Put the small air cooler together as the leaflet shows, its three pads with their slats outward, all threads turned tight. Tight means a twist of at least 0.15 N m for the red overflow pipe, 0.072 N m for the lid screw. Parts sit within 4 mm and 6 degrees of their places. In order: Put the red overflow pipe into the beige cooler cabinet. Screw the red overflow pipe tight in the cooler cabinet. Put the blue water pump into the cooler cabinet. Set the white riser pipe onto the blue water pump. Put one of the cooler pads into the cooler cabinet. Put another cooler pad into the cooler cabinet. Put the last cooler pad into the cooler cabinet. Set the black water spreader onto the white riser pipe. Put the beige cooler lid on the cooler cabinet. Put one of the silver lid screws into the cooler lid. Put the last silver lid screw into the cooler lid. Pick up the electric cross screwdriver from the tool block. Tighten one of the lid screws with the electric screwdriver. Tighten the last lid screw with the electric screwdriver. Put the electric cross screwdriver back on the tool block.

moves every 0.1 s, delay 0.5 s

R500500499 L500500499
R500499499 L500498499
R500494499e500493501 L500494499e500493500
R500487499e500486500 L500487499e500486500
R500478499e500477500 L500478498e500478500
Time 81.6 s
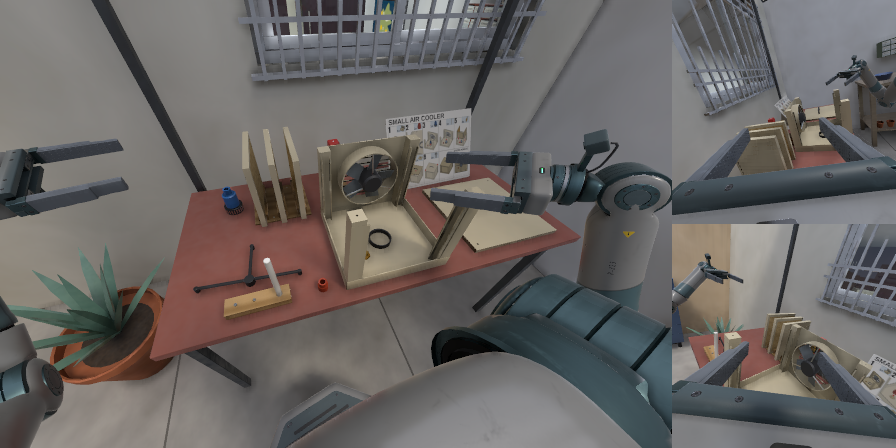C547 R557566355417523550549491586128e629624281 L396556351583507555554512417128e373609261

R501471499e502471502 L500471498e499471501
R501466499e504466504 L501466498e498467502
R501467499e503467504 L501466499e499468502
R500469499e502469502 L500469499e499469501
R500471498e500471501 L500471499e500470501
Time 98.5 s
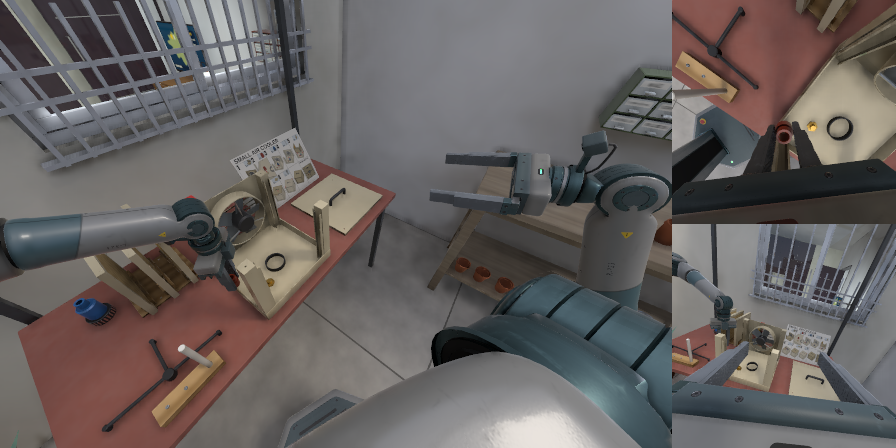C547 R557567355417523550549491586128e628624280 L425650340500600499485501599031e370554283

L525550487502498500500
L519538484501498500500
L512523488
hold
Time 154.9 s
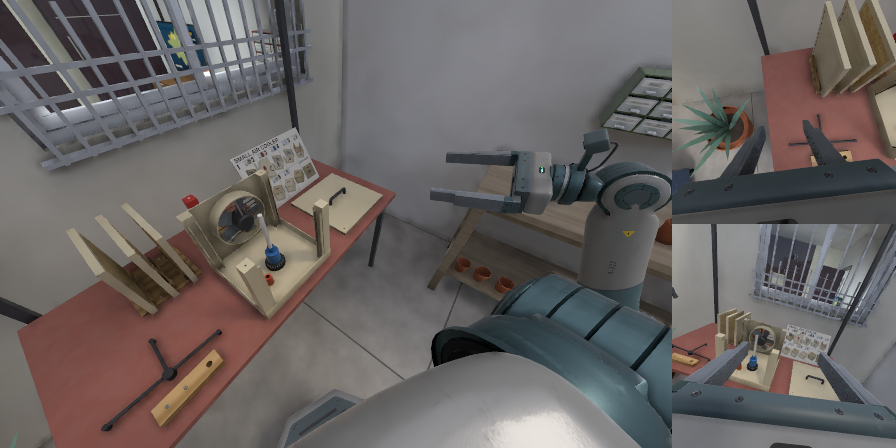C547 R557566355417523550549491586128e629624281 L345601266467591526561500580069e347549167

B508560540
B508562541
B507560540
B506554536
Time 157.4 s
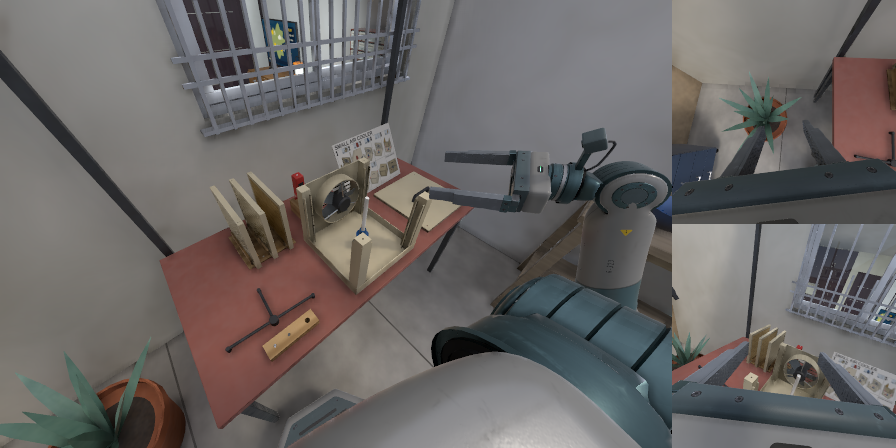C547 R556565356416522549549492587128e629624282 L345601266467591526561500580069e347549167

R482493515497495509500e486505522
R479492517496495510500e484505525
R477491518496494511500e483505527
R474490520495494511500e481505529
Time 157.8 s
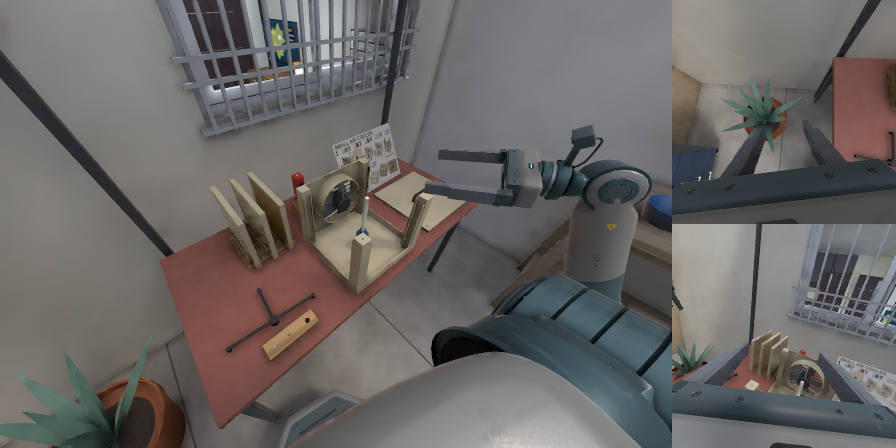C547 R553564359413517546547497588128e626625285 L345601266467591526561500580069e347549167

R472489521495493512500e480504531
R469488522494492512500e478502533
R466487523494492512500e477501535
R462486523493491511500e475499537
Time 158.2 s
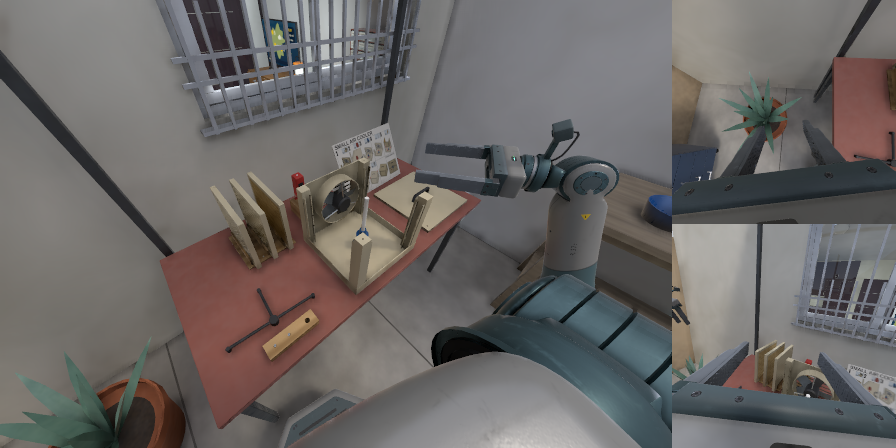C547 R547562364409510541541505591128e622627292 L345601266466591526561500580069e347549167

R458487523493491511500e473498538
R454489521492490509500e470498538
R449492518490489508500e466498539
R443494516489488506500e463497540
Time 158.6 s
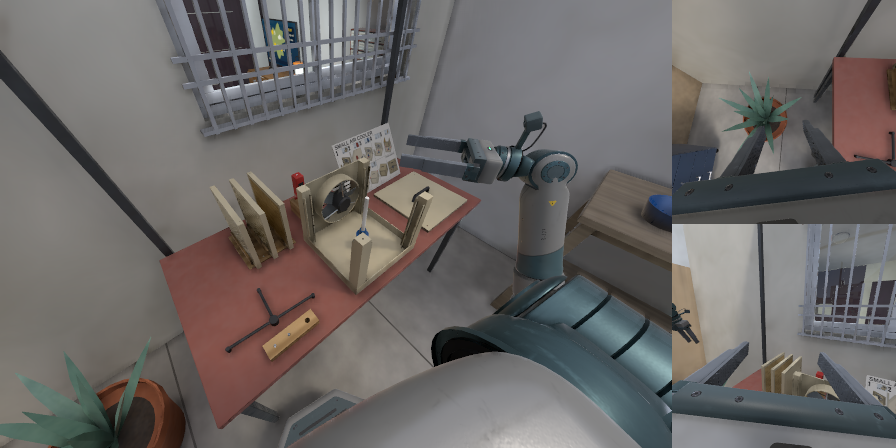C547 R540559370406502534534514593128e616628301 L345601266466591526561500580069e347549167

R437497514487487505500e460496540
R431503512486486503500e458495538
R425508508484486501500e455493537
R419513504483485498500
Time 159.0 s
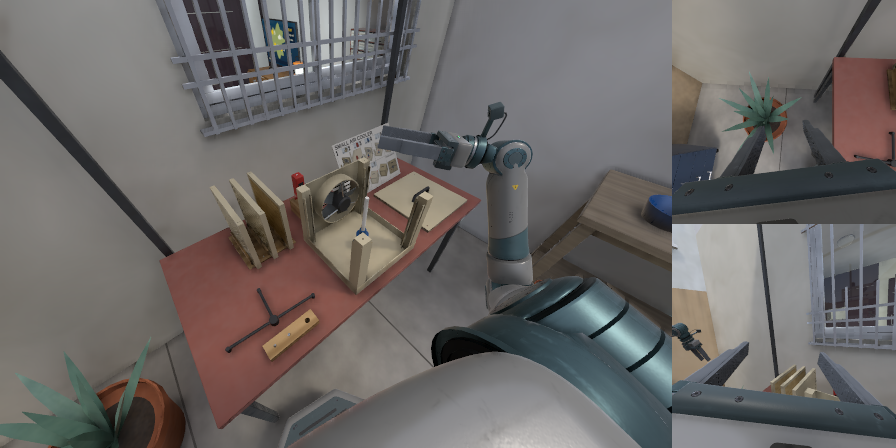C547 R525554378403492523520526594128e608628313 L345601266466591526561500580069e347549167

R415514499482485496500
R411515494483484494500
R409516488484485492500
R408517482485485489500e450478534
